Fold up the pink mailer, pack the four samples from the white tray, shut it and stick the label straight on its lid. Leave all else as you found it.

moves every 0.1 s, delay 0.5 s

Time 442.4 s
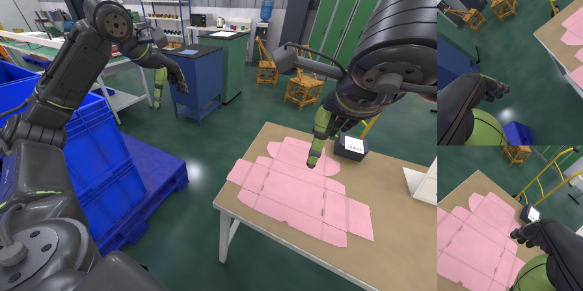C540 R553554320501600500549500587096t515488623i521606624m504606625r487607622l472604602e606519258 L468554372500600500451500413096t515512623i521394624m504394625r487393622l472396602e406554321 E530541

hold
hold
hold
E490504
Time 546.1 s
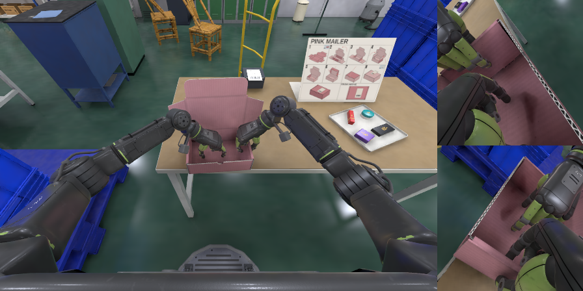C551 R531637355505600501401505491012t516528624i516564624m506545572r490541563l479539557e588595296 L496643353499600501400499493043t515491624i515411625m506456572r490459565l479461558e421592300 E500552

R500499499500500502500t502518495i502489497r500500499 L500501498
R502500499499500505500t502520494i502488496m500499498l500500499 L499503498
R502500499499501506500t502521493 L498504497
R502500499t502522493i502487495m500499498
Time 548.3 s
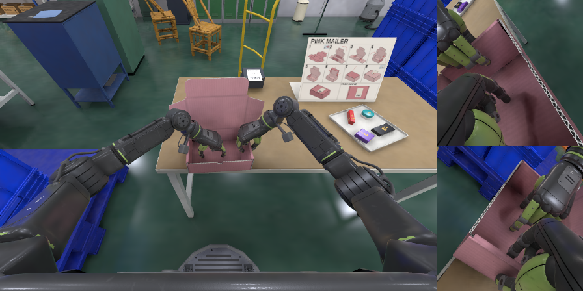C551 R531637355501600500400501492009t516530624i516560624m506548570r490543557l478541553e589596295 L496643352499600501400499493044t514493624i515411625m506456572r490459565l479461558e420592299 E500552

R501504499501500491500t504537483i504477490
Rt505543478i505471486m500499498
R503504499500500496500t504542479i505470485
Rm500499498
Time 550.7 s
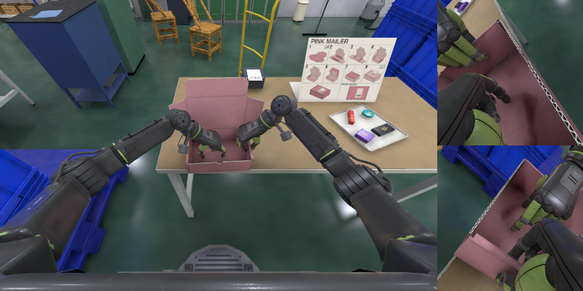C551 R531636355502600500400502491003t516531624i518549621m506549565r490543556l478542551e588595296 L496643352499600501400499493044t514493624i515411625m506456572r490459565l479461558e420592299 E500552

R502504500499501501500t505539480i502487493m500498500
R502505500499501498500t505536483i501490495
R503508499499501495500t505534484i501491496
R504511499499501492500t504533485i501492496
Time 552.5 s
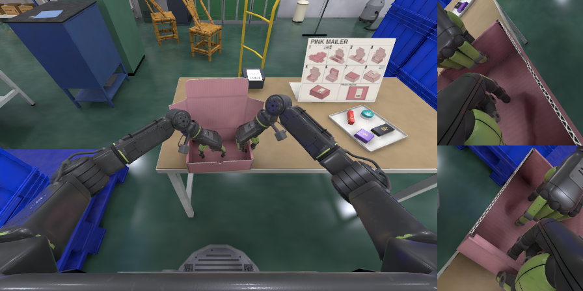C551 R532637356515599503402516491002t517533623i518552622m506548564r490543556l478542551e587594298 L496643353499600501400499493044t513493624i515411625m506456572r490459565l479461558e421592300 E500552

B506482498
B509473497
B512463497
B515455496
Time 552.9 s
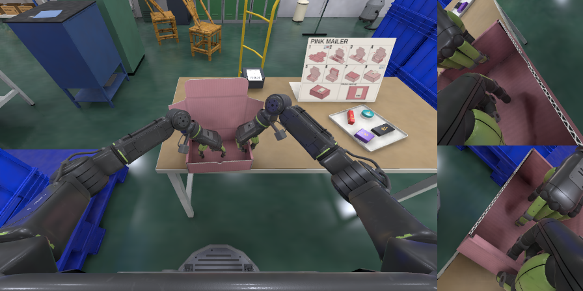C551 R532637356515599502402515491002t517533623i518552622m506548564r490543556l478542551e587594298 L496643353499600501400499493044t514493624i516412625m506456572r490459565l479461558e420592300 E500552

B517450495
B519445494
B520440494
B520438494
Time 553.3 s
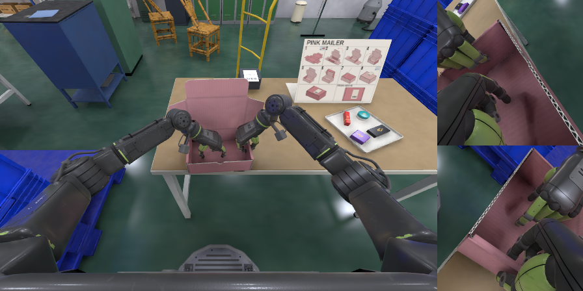C551 R533637356516599502402516491002t517534623i518552622m506548564r490543556l478542551e589594298 L497643353499600501400499493044t515494624i516412625m506456572r490459565l479461558e422592300 E500552

B521437494
B521438493
B520440493
B519442494
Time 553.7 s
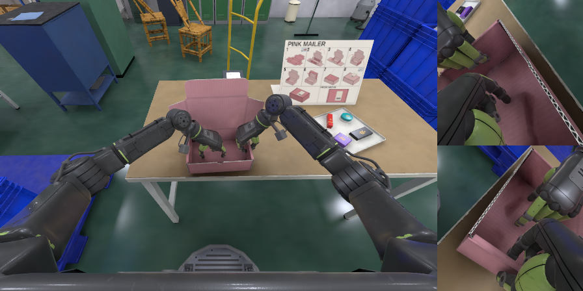C551 R532637356515599502402515491002t517534623i518552622m506548564r490543556l478542551e588594298 L497643353499600501400499493044t515494624i516412625m506456572r490459565l479461558e421592300 E500552

B517447495
B516453496
B513461496
B510470497
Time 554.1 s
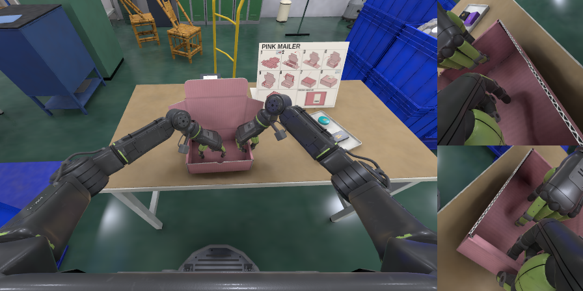C551 R532637355515599502402515491002t517533623i518552622m506548564r490543556l478542551e587594298 L496643353499600501400499493044t515494624i516412625m506456572r490459565l479461558e420592300 E500552

B507478498
B504488499
hold
hold
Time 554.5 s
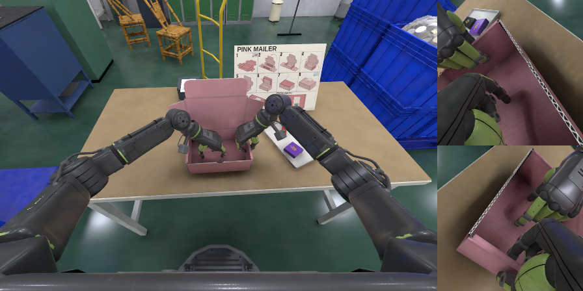C551 R531637355515599502402515491002t517533623i518552622m506548564r490543556l478542551e586594298 L496643352499600501400499493044t515494624i516412625m506456572r490459565l479461558e419592299 E500552

R501499500500500500500 L499490499500500500500 B500500500
R503499500t501519493i501489494 L500479500
R504500499t500507498i500496498m500500499 L502468500t500502500i499499500m500500502r500500501l500500501
R503498498t500499500i500501500m500501500 L501463498
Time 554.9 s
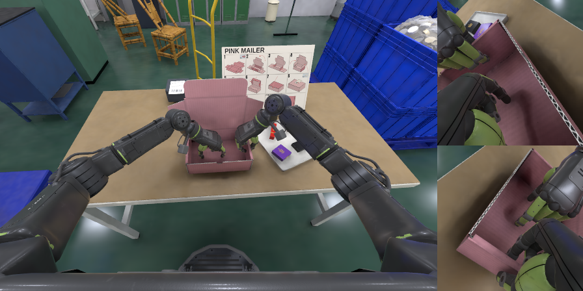C551 R531637355515599502402515491002t517533623i518552622m506548564r490543556l478542551e586594298 L496643352499600501400499493045t515494624i516412625m506456572r490459565l479461558e419592299 E500552

R500492498t500497500i500503501 L499460499
R499485498t500496500i500505501 L498462499500499500500i500501500
R499477499t499491500i499514502m500500502r500498503l501498502 L494467498499495499500
R500472499i498514502m500498504r500499503l500499503 L489474496498490498500t500499500
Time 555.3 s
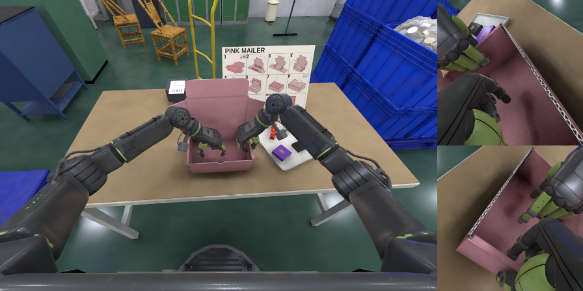C551 R533637355516599502402516491002t517533623i518552622m506547564r490543556l478542551e588594297 L496638352499600501400499493044t515493624i515412625m506456573r490459565l479461558e419589300 E500552

R500470499t499495501i498510502m500495506r500498506l500499504 L485485496497485497500
R500471499t499497501i498506501m500497505r500499504l500499503 L483493496497483496500i500501500
R505474500501504500500l501498504 L482498495497482496500
R511478499503509500500t499496500i499505500m500500502r500500502 L481498496497482497500i500502500
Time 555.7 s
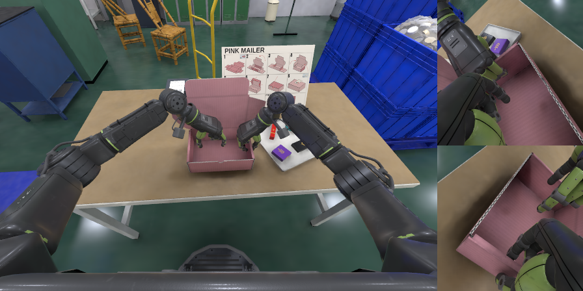C551 R533634355515599502402515491007t517530623i518555623m506548564r490543556l478542551e588593297 L496623352499600501400499492046t515495624i515411625m506456574r490459566l478461559e417584302 E500552

R515486499504513500500t500497500i500504500m500500502r500500502l501499503 L482499495497483497500t500499500i500501500e480499485
R518496500504514501500t500496500i500505500r500500502 L483498495497483496500i500502500
R519500500504514501500t500496500i500504500m500500502r500500502 L483498495497482496500t500499500i500500501
R518500500505514500500t500495500i500505500l500501501 L482498496497482497500i500502500
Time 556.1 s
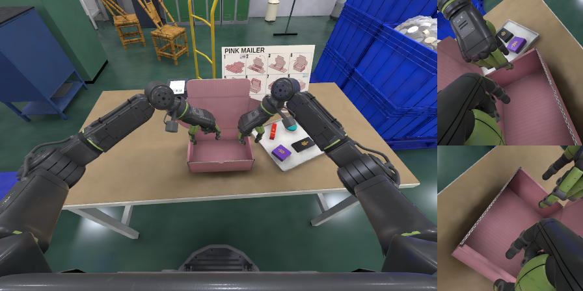C551 R533622355515599502402515491020t515522624i516569625m506544570r490541562l478540555e589589300 L490616351504600498404503472045t515494624i515412625m506456574r490459566l478461559e409583298 E500552

R517500500505514500500t500496500i500504500m500499501 L482499496497482497500t500499500i500501500
R517500500505515501500t500495500i500505500 L482498496497482497500t501500500i500499500
R518500500505515501500t500496500i500504500 L482498495497483497500t500498500i500499500
R518500499504514501500t501495500i500505500 L482498495497483496500t500501500i500501500
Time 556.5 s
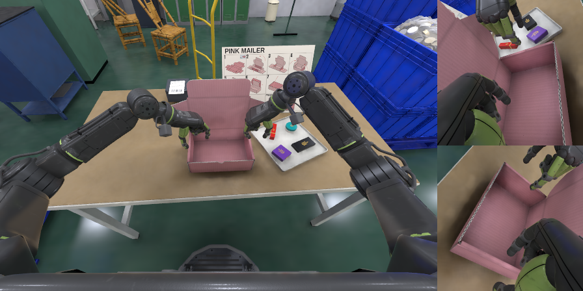C551 R540616355515599505402514512027t515518625i515576625m506544573r490541565l479538559e598589295 L481615349511599495417507444043t515493624i515414625m506456574r490459566l478461559e398583289 E500552

R518500499504514500500t501496500i500504500 L482498495497482496500t500493500i501509500m500500499r500500499
R517500500505514500500t500495500i500505500 L483498495496482497500t500498500i500502500m499500500r500501500
R517500500505515501500t500496500i500504500 L482498495496482497500t500491500i500508500m500500499r500500499
R518500500504515501500t500495500i500505500 L482498495497483497500t500501500i500497500m500500501r500500501
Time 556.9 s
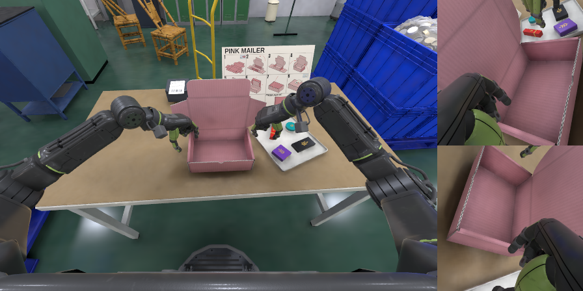C551 R548616356516598509407512535035t515512625i515581625m506544574r490541566l478539560e605590288 L474615347518598495436507423043t515493624i515414625m506456574r490459566l478461559e391583282 E500552

R518500500504514500500t500496500i500504500 L482498495497483497500
R517502500505514500500t500494500i500505500 L482498495497482497500t500503500i500496500
R516509500505513500500 L483498496497482497500
R514516500504512500500 L483499495497483497500
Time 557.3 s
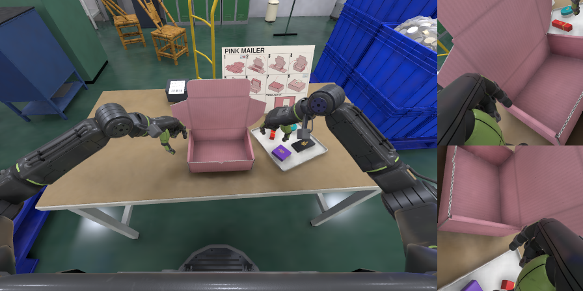C551 R556617357517598512417508555043t515507625i515587625m506543574r490541566l478539560e610591281 L466614346525597496460506409036t515489624i515419625m506456574r490460566l478461559e386583275 E500552

R509520499502507500500 L485499496498486497500
R503520499501503500500 L489498497498489498500
R501513499 L494499498499493499500
L498499499
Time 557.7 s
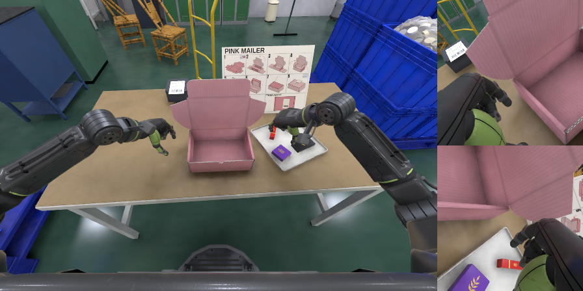C551 R563618357519597515431502572052t515501625i515593625m506543574r490541566l478539560e614592275 L458614344530595499486503401037t515489624i515417625m506456575r490460566l478461559e382581269 E500552

L500499499500500500500
R500499499
R500500499
R501506498500499500500
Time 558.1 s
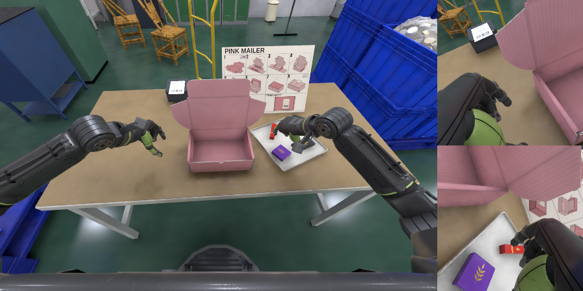C551 R567625357521597516437500578055t515499625i515594625m506543574r490541566l478539560e614595271 L453613343534594502505500400037t515489624i515417625m506456575r490460566l478461559e381580266 E500552

R502513498i500499500
R503518498500499500500t500501500i500499500
R503521498t499500500
R502520498t500505501i500495501m500500499l500500499
R501518498t500502500i500499500m500500501l501500500
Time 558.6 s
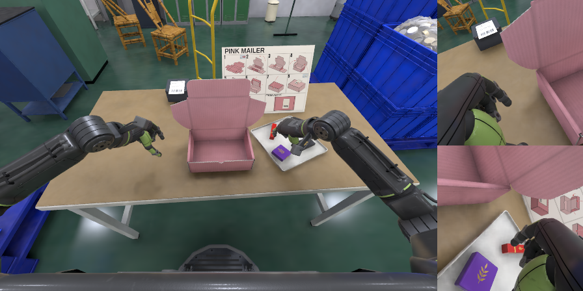C551 R567627357521597516438500578055t515499625i515594625m506543574r490541566l478539560e614595271 L452613343534594503507500400037t515489624i515417625m506456575r490460566l478461559e380580266 E500552

R500514499t500504500i500495500m500500499l501500499
R500510499t500509500i500490500m500500497r500500497l500500498
R499505499t500499500i500502500m500501500r500499500l500500501
Rm500500501l500500501
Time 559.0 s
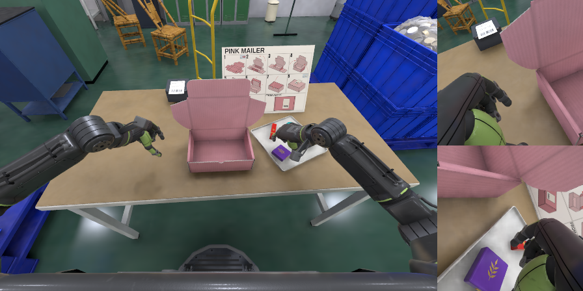C551 R568634357520597516436500577054t515499625i515593625m506543574r490541566l478539560e614597268 L452613343534594503507500400037t515489624i515417625m506456575r490460566l478461559e380580266 E500552

R500499499m500500502r500500502
Rt500503499i500496499
Rt500509500i500490500
Rt500510500i500489500
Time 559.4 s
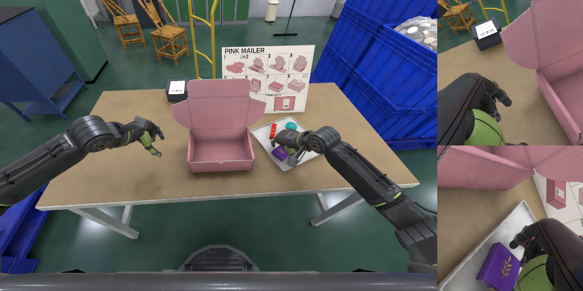C551 R568641357520597516436500577045t515505625i515586626m506543573r490541565l479539559e613599267 L452613343534594503507500400037t515489624i515417625m506456575r490460566l478461559e380580266 E500552

Rt500511500i500494500
Ri500495500
Rt500500499
Rt500505499i501488499m500500497r500500498l500500498
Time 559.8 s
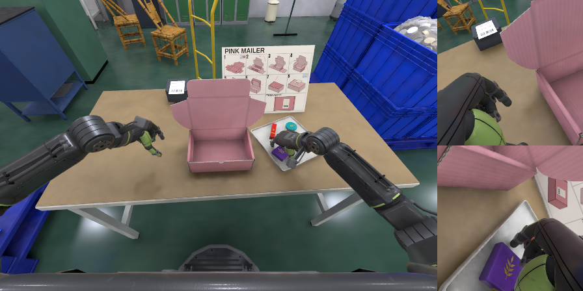C551 R568642357520597516436500577049t515503625i515590626m506544574r490540566l479539560e613599267 L452613343534594503507500400037t515489624i515417625m506456575r490460566l478461559e380580266 E500552

Rt501513499i502482498r500500497
Rt501516499m500500497r500500497l501500497
Rt501520498i501482497m500500497r500500497
Rm500500497r500500497l501501498
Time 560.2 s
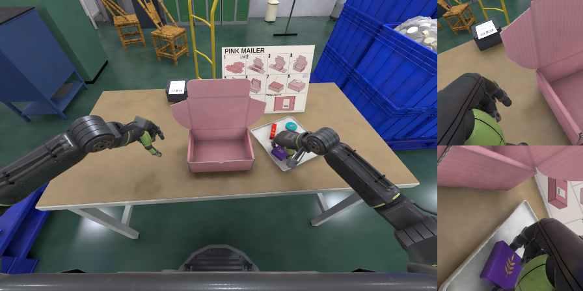C551 R568642357520597516436500577035t515513625i515582626m506544574r490540566l479539560e613599267 L452613343534594503507500400037t515489624i515417625m506456575r490460566l478461559e380580266 E500552

Rm500500497r500500497l501500498
Rm500500497r500500497l500500498
hold
Rm500500497r500501497l500500498
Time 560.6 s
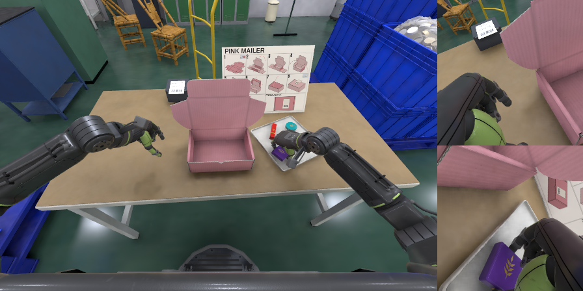C551 R568642357520597516436500577035t515511624i516578626m506544571r490540563l479539557e613599267 L452613343534594503507500400037t515489624i515417625m506456575r490460566l478461559e380580266 E500552

hold
Rm500501497l500501498
hold
Rr499501499l500501499
hold
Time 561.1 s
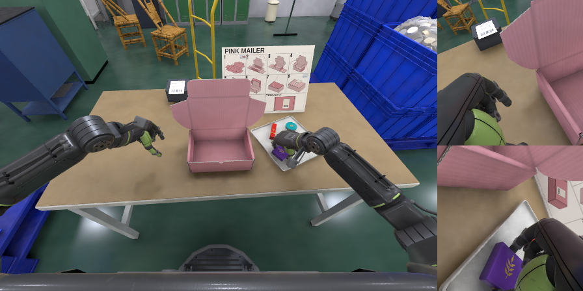C551 R568642357520597516436500577035t515511624i515578625m506544565r490541558l479540553e613599267 L452613343534594503507500400037t515489624i515417625m506456575r490460566l478461559e380580266 E500552

hold
Rr500502499l500501499
R501498499
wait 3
R500488499
R500475499
R500464499
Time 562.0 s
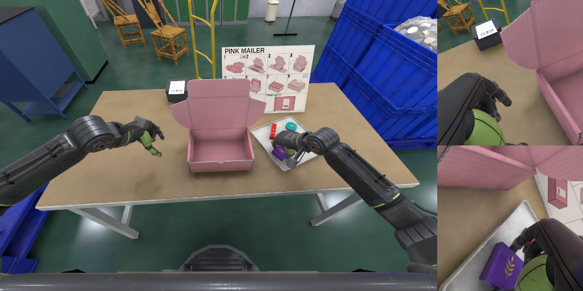C551 R568642357520597516436500577036t515511624i515578625m506545563r490543556l478542551e613599267 L452613343534594503507500400037t515489624i515417625m506456575r490460566l478461559e380580266 E500552

R499458499500498500500
R494459498500494500500
R489463497500489500500
R486476496500484500500
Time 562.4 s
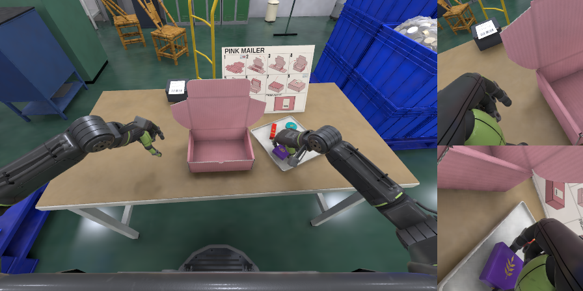C551 R568638357520597516436500577036t515511624i515578625m506545563r490543556l478542551e613598267 L452613343534594503507500400037t515489625i515417625m506456575r490460566l478461559e380580266 E500552

R484488495500482500500
R482495495500482501500
R482497496500481501500
R482498496500481500500
